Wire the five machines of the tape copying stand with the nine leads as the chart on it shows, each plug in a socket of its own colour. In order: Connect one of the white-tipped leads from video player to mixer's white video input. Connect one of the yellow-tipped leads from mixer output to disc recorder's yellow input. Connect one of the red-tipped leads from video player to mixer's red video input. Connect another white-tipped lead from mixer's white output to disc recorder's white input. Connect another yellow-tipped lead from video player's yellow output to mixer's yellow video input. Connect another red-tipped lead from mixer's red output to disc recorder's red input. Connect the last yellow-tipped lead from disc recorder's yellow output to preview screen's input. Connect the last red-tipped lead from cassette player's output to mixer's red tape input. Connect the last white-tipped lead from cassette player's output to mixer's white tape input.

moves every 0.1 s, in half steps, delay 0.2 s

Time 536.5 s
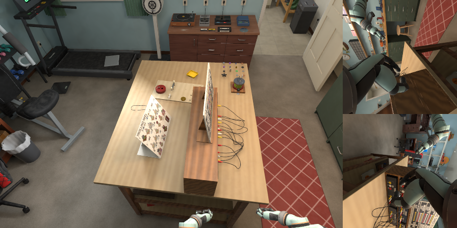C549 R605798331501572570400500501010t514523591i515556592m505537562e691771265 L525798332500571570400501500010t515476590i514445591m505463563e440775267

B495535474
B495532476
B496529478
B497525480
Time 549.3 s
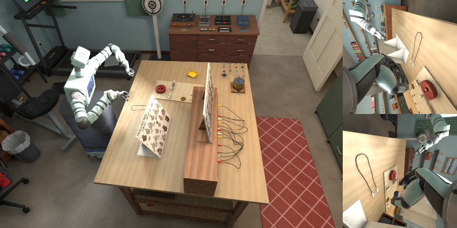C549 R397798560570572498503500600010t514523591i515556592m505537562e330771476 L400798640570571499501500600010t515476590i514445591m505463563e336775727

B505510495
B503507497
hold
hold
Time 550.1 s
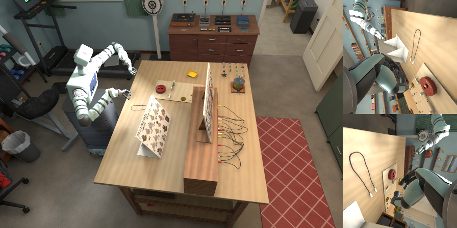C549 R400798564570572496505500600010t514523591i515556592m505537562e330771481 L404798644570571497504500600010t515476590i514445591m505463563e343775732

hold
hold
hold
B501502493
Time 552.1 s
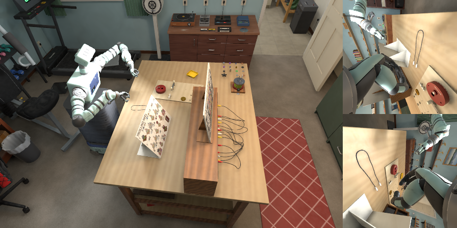C549 R397798556569572489516500599010t514523591i515556592m505537562e320771481 L410798635570571490514500599010t515476590i514445591m505463563e358775730

R523524452501522504500 L534524455500498503500
R527532439501528504500 L544528442500498506500
R530536431501530504500 L550532434500498506500
R533538428501532504500 L552536433501498504500
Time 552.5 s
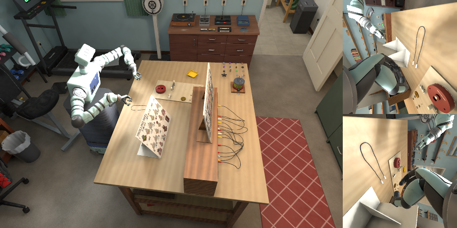C549 R402803547565573480529500596010t514523591i515556592m505537562e318772481 L417803627568573491513500599010t515476590i514445591m505463563e366781723

R533538428500534503500 L553536434501498504500
R533538431501534501500 L553536434500498506500
R532536435503532503500 L552536433499498504500
R525530445503526503500 L552536433500498503500
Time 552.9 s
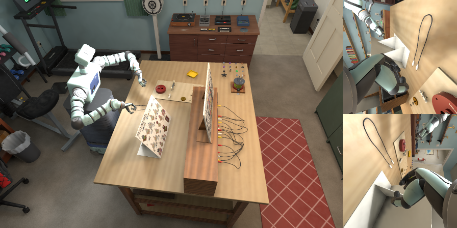C549 R409812531556576466552500586010t514523591i515556592m505537562e317775480 L429812612564577492512500599010t515476590i514445591m505463563e378788707

R519522456501520501500 L553534434501498504500
R510512473500514500500 L553534434500498506500
R506504489 L552536435499498504500
R501498499 L546538441500498503500
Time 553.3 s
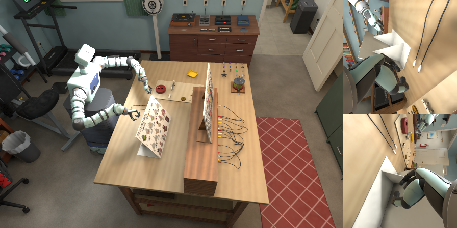C549 R415819519547578459566499575010t514523591i515556592m505537562e317779480 L441820597560580494511500599010t515476590i514445591m505463563e385793689

R499496501 L540542449
L529546466500500500500
L516548482499500501500
L507546493
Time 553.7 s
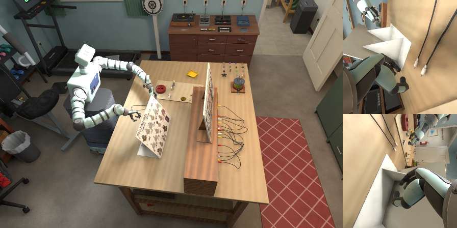C549 R415820518547577458567499574010t514523591i515556592m505537562e318780480 L451830584558582494510499599010t515476590i514445591m505463563e387796670

L500542500
L497528503
L497516503
R499496501500502500500 L497506503
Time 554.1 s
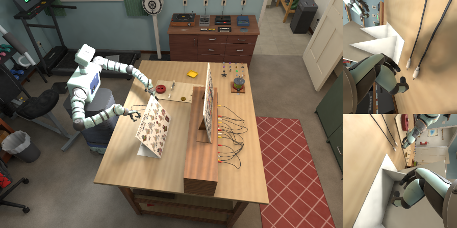C549 R415820518547577458567499574010t514523591i515556592m505537562e318780480 L453841582557582494511500599010t515476590i514445591m505463563e385801664

hold
hold
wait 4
R499494501 L499492501
R499492501
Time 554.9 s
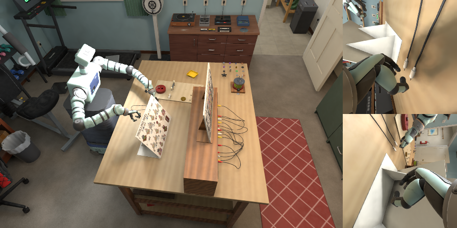C549 R415820518547577457568499573010t514523591i515556592m505537562e318780480 L453842582557582494510500599010t515476590i514445591m505463563e385802664

R499494501 L496494501
hold
hold
L499504504500498500500
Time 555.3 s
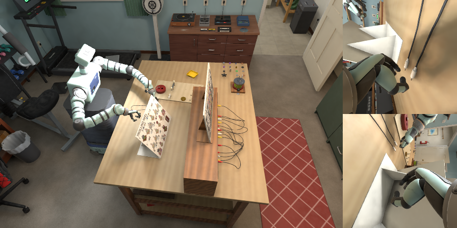C549 R416819518547577457568499574010t514523591i515556592m505537562e318779480 L453842582557582494510500599010t515476590i514445591m505463563e385802664

L499510504500496500500
L497520503500494500500
L499528504500494500500
L499528504500496500500
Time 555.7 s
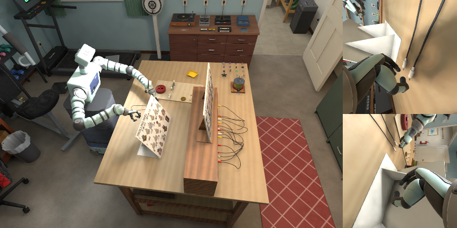C549 R416819518547577457568499574010t514523591i515556592m505537562e318779480 L453844582557582495508500600010t515476590i514445591m505463563e385803664

L497524503
L497516503
L497508503
hold
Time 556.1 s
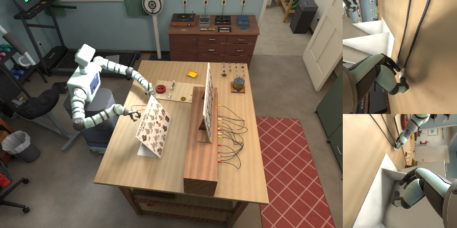C549 R416819518547577457568499573010t514523591i515556592m505537562e318779480 L453850583557582497506500600010t515476590i514445591m505463563e384806662

L497498503500498500500
hold
hold
Li500500501
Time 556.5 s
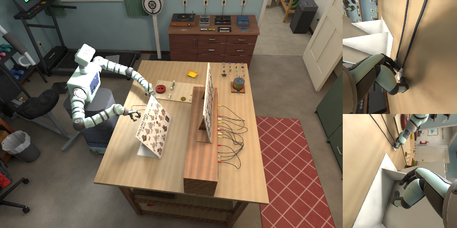C549 R415819518547577457568499574010t514523591i515556592m505537562e318779480 L453851583557582497505500600010t514476590i515445591m505463563e383806662

hold
Lt501500501
Lt500500501
L497500503t500498500i500502500
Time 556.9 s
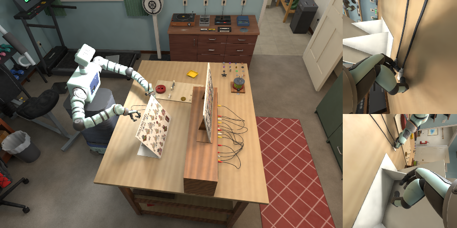C549 R415819518547577457568499574010t514523591i515556592m505537562e318779480 L453851583557582497505500600010t514476590i515445591m505463563e383806662

Lt500495500i500505500
Li501505500
Li501505500
Li501505500
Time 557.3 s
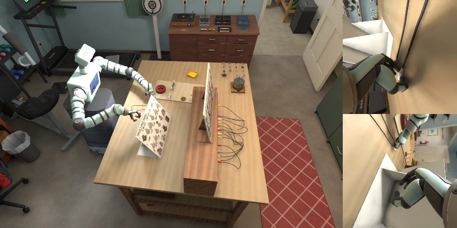C549 R415819518547577457568499573010t514523591i515556592m505537562e318779480 L453851583557582497505500600006t514474590i515447592m505463563e383806662

Lt500503500i500505500
Lt500500499i500502499m500500499
Lt501495497i501505497m500500497
Lt502490495i502507495
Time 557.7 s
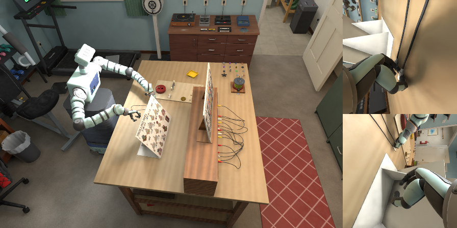C549 R415819518547577457568499573010t514523591i515556592m505537562e318779480 L453851582557582497505500600004t514474591i515451592m505463563e383806662

Lt501492496i501507496m500500497
Lt501491496i501509496m500500497
hold
Lm500500497
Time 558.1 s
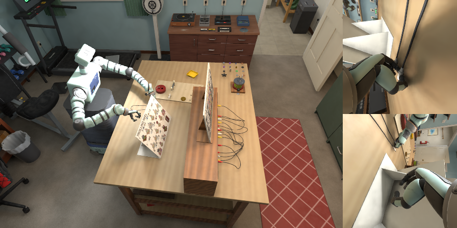C549 R416819518547577457568499574010t514523591i515556592m505537562e318779480 L453851583557582497505500600002t515472589i515451590m505463559e383806662

hold
L499494504
L499488504m500500498
L497474503500500497500t501492497i501507497m500500498
L496458501499500496500t501495498i501504498m500500498
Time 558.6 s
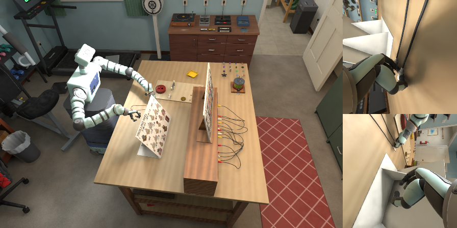C549 R415819518547577457568499573010t514523591i515556592m505537562e318779480 L453851583557582497505500600002t515472590i515451591m506463556e383806662

L494442503499500493500t501497499i501503499m500499498
L491430503499500487500
L484424504500500480500
L477424505500498475500t500495498i500505498
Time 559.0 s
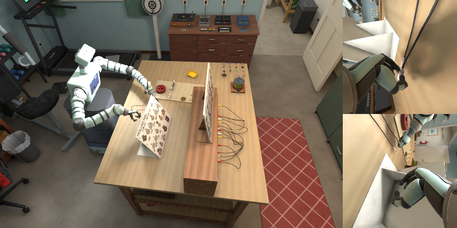C549 R416819518547577457568499574010t514523591i515556592m505537562e318779480 L453843583560580497505500600002t515472590i516451591m506463553e385804665

L469428505499498470500t500494498i500506497
L462432507498498466500i501507497
L457434508499498465500t501492497i502507496
L457432508499496465500t501491496i502508496
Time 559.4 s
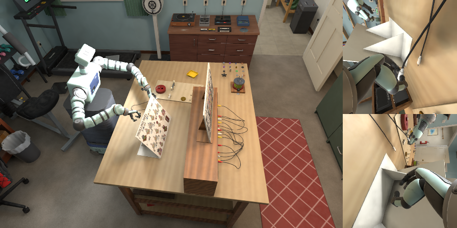C549 R416819518547577457568499574010t514523591i515556592m505537562e318779480 L449826583574567498504499600003t515472590i515452592m506462553e386801673

L456434507499496465500t501490496i502509495
L457432508500496463500t501490495
L459430507500496463500i500510494
L460424505500498466500
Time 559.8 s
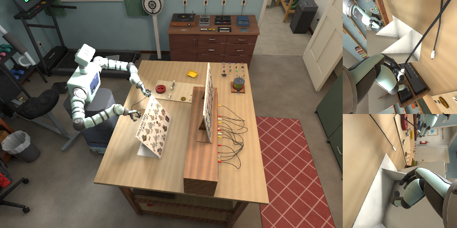C549 R416819518547577457568499574010t514523591i515556592m505537562e318779480 L440811585589545499501500600002t515471590i517452592m506462553e384803678

L462416507500498469500
L463410508500496469500e507478496
L462406507499496470500e510470493
L462404507500496472500
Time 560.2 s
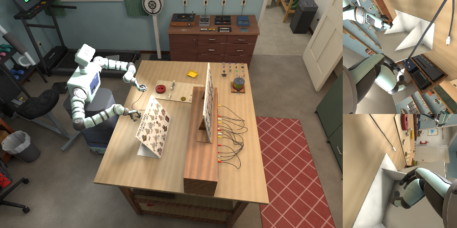C549 R416819518547577457568499574010t514523591i515556592m505537562e318779480 L432794586598521501499500600002t514471590i515452592m506462553e384803679

L465402507500496472500
L465402507500496472500
L467404507502496473500t502492496i502508495
L470404507503498477500t502495498i501505497
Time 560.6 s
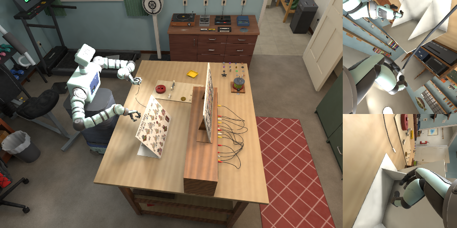C549 R416819518547577457568499574010t514523591i515556592m505537562e318779480 L424772587600498503497500600002t514471590i515452592m506462553e386796677

L474406505500498483500t501496498
L480408505499498487500e507444487
L484408504502498490500t501494498i501506497
L484410504500500492500t501496499i501504498
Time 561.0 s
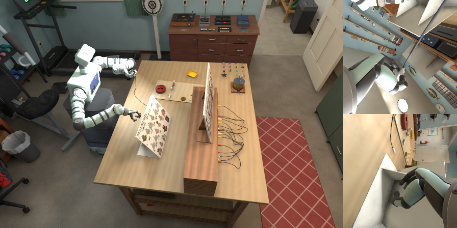C549 R416819518547577457568499573010t514523591i515556592m505537562e318779480 L418751588598482505495500600002t515472590i516452592m506462553e388787673

L484414504499500493500t501495498i501505497
L489420506t501494498i501506497
L493428504500500497500t500495498i500505498
L494436503t500494497i500506497
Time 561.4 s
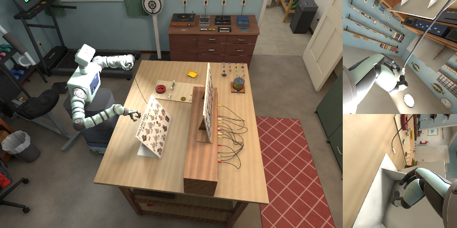C549 R416819518547577457568499573010t514523591i515556592m505537562e318780480 L415731589597475506494500600003t515472590i516452591m506462553e389774670

L497444506t500493497i501507496
L497454511t500496498i501505497
L496468521
L495484532499500501500
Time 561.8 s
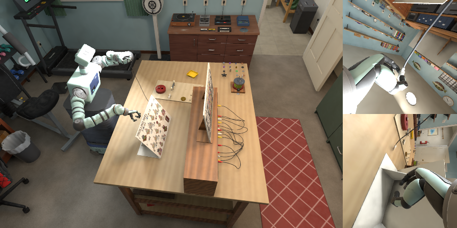C549 R416819518547577457568499573010t514523591i515556592m505537562e318780480 L414717589596474506493500600003t515472590i515452592m506462553e388764668

L497502545499500504500i501504498
L498516555
L498524561500500506500t501495498i501505498
L497528562500500508500t501494498i501506497
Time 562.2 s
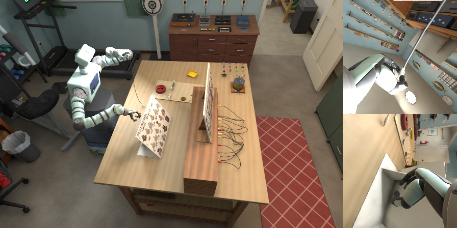C549 R416819518547577457568499574010t514523591i515556592m505537562e318780480 L414714595597476506494500600003t515472590i515452591m506462553e388763672

L497536562500500511500t501493497i501507496e491524562
L497544565498498516500t500492497i501508496e487524566
L496552568497498520500t501491496i502508495
L498560569498500524500t501490495i502509494
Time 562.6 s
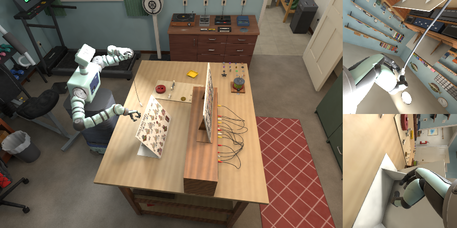C549 R416819518547577458568499574010t514523591i515556592m505537562e318779480 L413722608598481505494499600003t515472590i515452591m506462553e387768686

L496564571500500525500
L496564571498500524500
L498564569498500524500
L498564569498498527500
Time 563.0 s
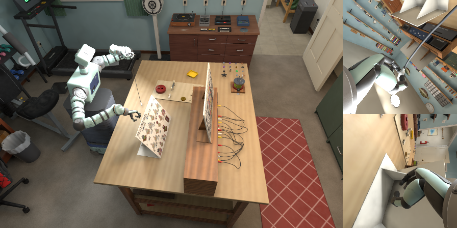C549 R416819518547577458568499574010t514523591i515556592m505537562e318779480 L413736623600498506494500600002t515472590i516452591m506462553e381774702

L498564569498498527500e444534569
L498564569498500527500e440538564
L498564569498500527500e434536562
L499566568498500527500e434534550
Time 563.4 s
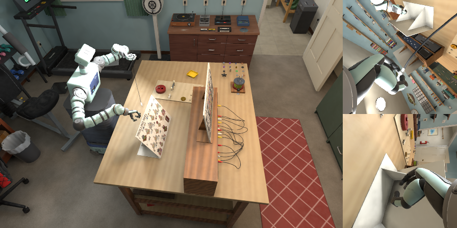C549 R416819518547577457568499574010t514523591i515556592m505537562e318779480 L413751639598516506494500600002t515472590i516452591m506462553e370782719

L498566566498498530500e436534543
L496566568498498530500e439536535
L499566568498498530500e442538529
L499566568498500530500e447540521
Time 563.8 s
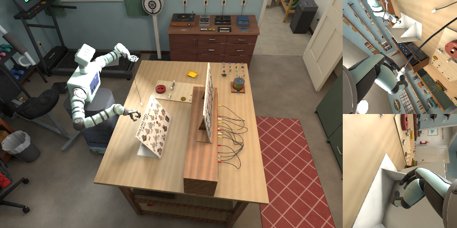C549 R416819518547577457568499574010t514523591i515556592m505537562e318779480 L412767653593537505495500600002t515472590i516452591m506462553e354790732

L499566568500500528500e450538515
L499566568500498528500e456534512
L499560562498498527500
L499554554498498524500
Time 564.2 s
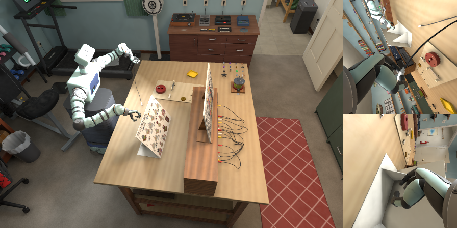C549 R416819518547577457568499574010t514523591i515556592m505537562e318780480 L412783668583556504495500600002t515472590i516452591m506462553e342799737

L498538541500500517500
L497524525501500510500
L497510511t500492497i501508496
L497502503500498503500t500495498i501505498
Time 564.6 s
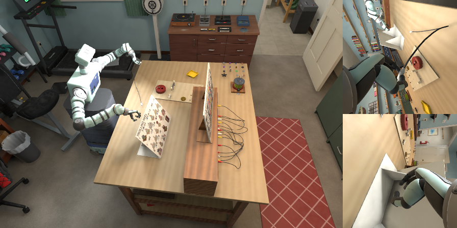C549 R416819518547577457568500574010t514523591i515556592m505537562e318780480 L412796680572569503495501600002t515472590i516452591m506462553e334804739

Lt500496498i501504498
L499496499501500501500
hold
hold
